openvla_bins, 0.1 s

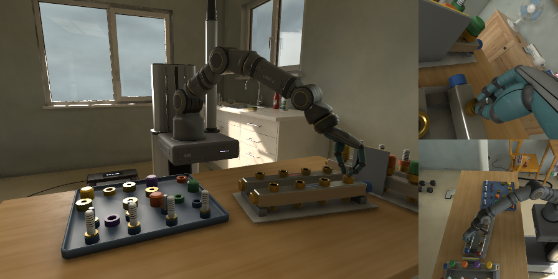R 357 78 636, 4 98 18, 77 9 -64, 4, tips 13 32 104, 20 49 106, 5 48 105. Base. Camera 307, 0 -98 -21

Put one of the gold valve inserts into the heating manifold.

128 128 128 128 128 128 9 128 125 129 128 130 129 128 130 129 128 128 128
